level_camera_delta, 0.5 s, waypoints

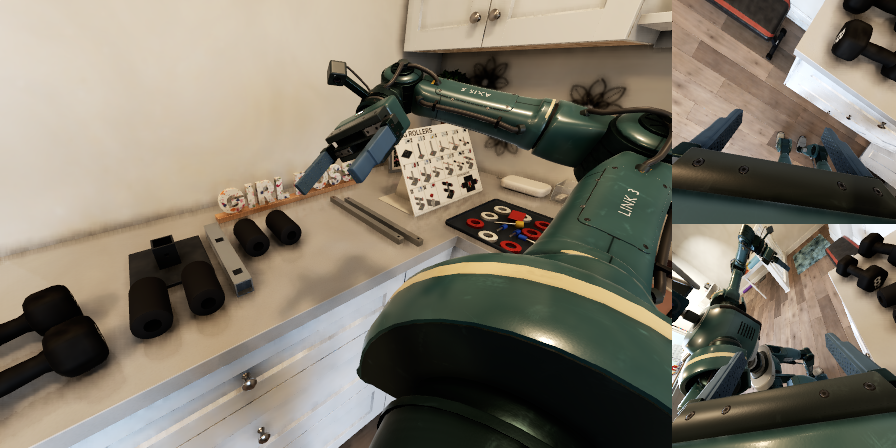R -9 122 330, -53 44 -72, -59 42 69, 110. L -460 247 -70, -23 96 17, 58 0 81, 110. Base. Head -54 30. Camera 460, 0 50 87, 100 0 0

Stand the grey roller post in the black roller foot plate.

R469598498500519437500 L500501500 B500500500
